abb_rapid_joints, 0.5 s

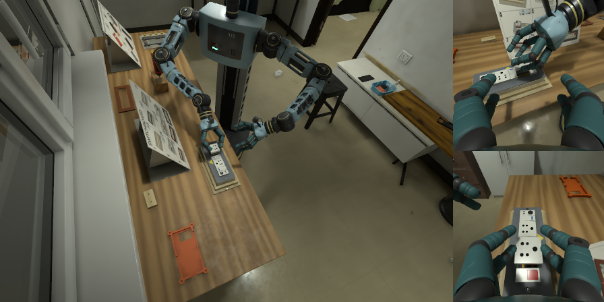R joints 71 5 -90 74 35 -35 136, 590 172 118, 59 59 -55, 71 -70 0, 36, tips 19 -26 131, 19 26 131, -19 27 131, -19 -27 131. L joints 58 78 -72 97 139 -46 15, 516 262 151, 36 -76 -54, -91 -42 0, 99, tips 19 58 131, 19 -58 131, -19 -58 131, -19 58 131. Torso joints 638. Base. Camera 1147 390 933, -56 -16 -81, -39 92 9
T_ROB_R: MoveAbsJ [71.0,5.3,-90.3,74.1,34.9,-35.0,136.4], vmax, fine, tool0;
T_ROB_R: g_MoveTo 36.1;
T_ROB_R: Set_thumb [18.8,-26.4,131.1];
T_ROB_R: Set_index [18.6,26.0,131.3];
T_ROB_R: Set_middle [-18.6,27.1,131.2];
T_ROB_R: Set_ring [-18.6,-27.3,131.3];
T_ROB_L: MoveAbsJ [58.0,78.0,-72.0,97.2,138.6,-46.4,14.6], vmax, fine, tool0;
T_ROB_L: g_MoveTo 99.4;
T_ROB_L: Set_thumb [18.6,57.7,131.1];
T_ROB_L: Set_index [18.6,-57.9,131.2];
T_ROB_L: Set_middle [-18.6,-58.2,131.1];
T_ROB_L: Set_ring [-18.6,57.9,130.9];
Set_torso [638.3];
Set_base [0.0,0.0,0.0];

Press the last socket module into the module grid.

T_ROB_R: MoveAbsJ [66.4,5.3,-90.1,72.3,29.4,-31.3,137.5], vmax, fine, tool0;
T_ROB_R: g_MoveTo 36.7;
T_ROB_R: Set_thumb [18.7,-26.5,131.2];
T_ROB_R: Set_index [18.6,26.5,131.5];
T_ROB_R: Set_middle [-18.6,-11.8,113.2];
T_ROB_R: Set_ring [-18.6,11.7,113.3];
T_ROB_L: g_MoveTo 99.2;
T_ROB_L: Set_thumb [18.6,57.9,131.1];
T_ROB_L: Set_index [18.6,-58.0,131.5];
T_ROB_L: Set_middle [-18.6,-58.9,131.0];
T_ROB_L: Set_ring [-18.6,58.8,131.0];
